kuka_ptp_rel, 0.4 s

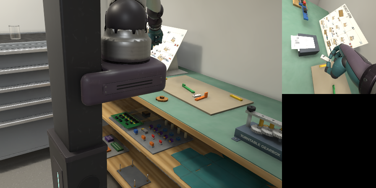R joints -55 48 -16 85 52 16 -48, 493 460 1027, 0 0 -100, 65 76 0, 3, tips 17 34 106, 18 59 108, 6 45 63, -10 42 56, -22 42 51. Torso joints 816. Base. Camera -321 -633 1301, 53 77 -36, 83 -56 4

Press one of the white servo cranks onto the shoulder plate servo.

PTP_REL {A1 0.01, A2 -0.05, A3 0.03, A4 0.06, A5 0.01, A6 -0.03, A7 -0.03}
GRIP(0.0)
SET_thumb({thumb_x 0.8, thumb_y -1.1, thumb_z 0.4})
SET_index({index_x 0.6, index_y -1.4, index_z -1.2})
SET_ring({ring_x 0.5, ring_y 1.5, ring_z -0.6})
SET_base({forward -0.4, left 69.4, turn_left 0.00})
